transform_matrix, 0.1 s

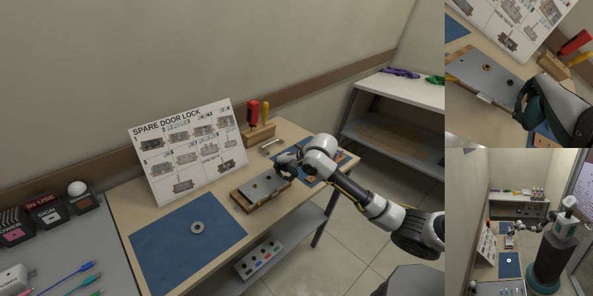R 489 -350 853, -2 3 -100, 96 -27 -3, 0, tips 17 35 106, 19 54 108, 6 45 64, -10 42 57, -22 41 52. Base. Camera 288 238 1452, 51 -60 -61, -77 -63 -3
matrix: 0.267 0.963 -0.021 0.489 0.963 -0.266 0.026 -0.350 0.020 -0.027 -0.999 0.853; gripper: 0.000; thumb: 0.017 0.035 0.106; index: 0.019 0.054 0.108; middle: 0.006 0.045 0.064; ring: -0.010 0.042 0.057; little: -0.022 0.041 0.052
base: 0.000 0.000 0.000

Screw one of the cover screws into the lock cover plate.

matrix: 0.267 0.963 -0.021 0.484 0.963 -0.267 0.026 -0.349 0.020 -0.027 -0.999 0.853; thumb: 0.018 0.039 0.105; index: 0.019 0.049 0.105; ring: -0.011 0.042 0.057; little: -0.021 0.040 0.053
